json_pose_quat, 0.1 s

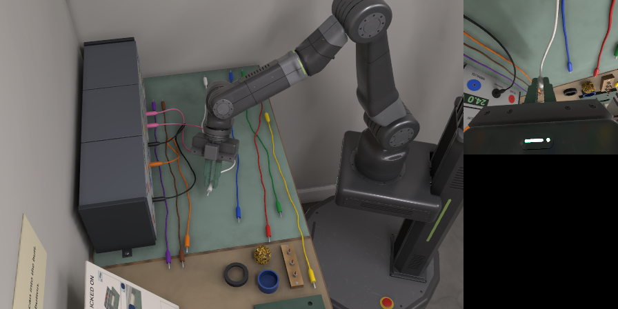R 501 306 70, 1 50 -86, -100 4 1, 10. Base. Camera 262 1071 1130, 15 -63 -77, -97 -22 -1
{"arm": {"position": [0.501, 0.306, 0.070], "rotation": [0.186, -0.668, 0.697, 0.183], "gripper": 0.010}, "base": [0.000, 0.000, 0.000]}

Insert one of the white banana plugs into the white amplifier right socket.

{"arm": {"position": [0.534, 0.260, 0.073], "rotation": [0.205, -0.575, 0.776, 0.156], "gripper": 0.000}}
